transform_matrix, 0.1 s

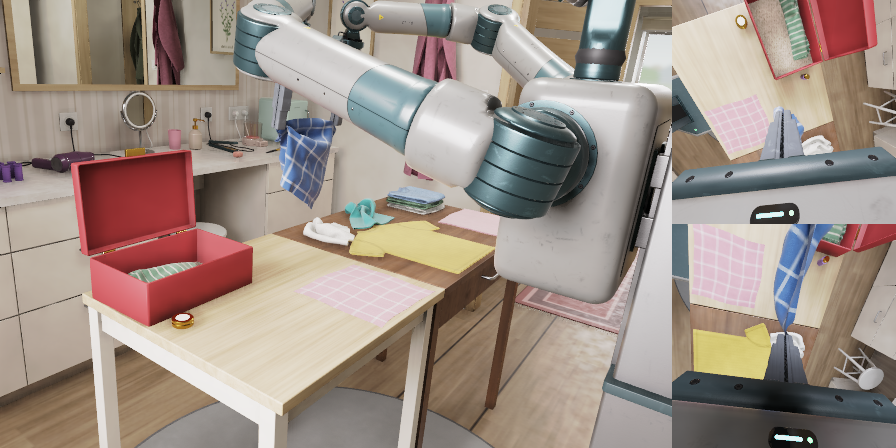R 700 -264 386, 14 0 -99, 99 8 14, 2. L 700 -43 390, 15 0 -99, 97 -18 14, 2. Base. Camera -112 859 534, 55 -78 -30, -80 -59 7
right matrix: -0.083 0.987 0.141 0.700 0.996 0.084 0.003 -0.264 -0.009 0.141 -0.990 0.386; gripper: 0.002
left matrix: 0.181 0.973 0.145 0.700 0.983 -0.183 -0.004 -0.043 0.023 0.143 -0.989 0.390; gripper: 0.002
base: 0.000 0.000 0.000

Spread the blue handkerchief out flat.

right matrix: -0.079 0.987 0.140 0.697 0.997 0.079 0.002 -0.248 -0.009 0.140 -0.990 0.383; gripper: 0.000
left matrix: 0.177 0.973 0.145 0.698 0.984 -0.179 -0.004 -0.027 0.022 0.144 -0.989 0.386; gripper: 0.000
